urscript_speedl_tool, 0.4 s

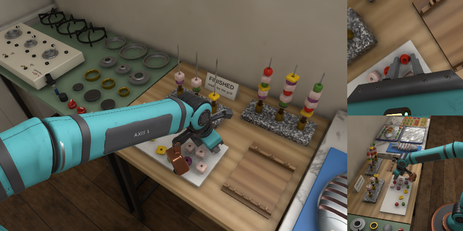R 89 707 525, 31 93 18, 51 0 -86, 30. Camera 737, -4 73 69, 100 6 0

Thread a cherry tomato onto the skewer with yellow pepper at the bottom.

speedl(in_tool([0.000, -0.002, -0.001, 0.00, -0.02, 0.00]), a=5)
rq_move(192)
